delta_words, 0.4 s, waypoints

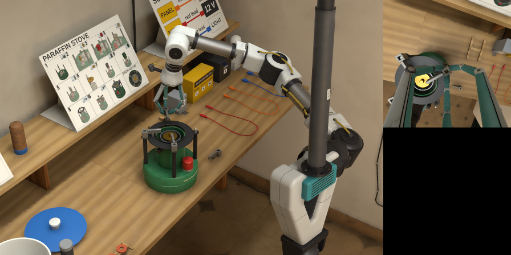R -71 1287 1852, -14 98 12, 75 2 66, 17, tips 0 -17 199, 11 6 199, -13 7 199. Base. Camera 1534, 1 59 80, 100 -2 0

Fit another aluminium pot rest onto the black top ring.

R right 3 down 10 away 1 tipnear 3 tipright 1 close 15t499511497i492495497m512489494 B500500500
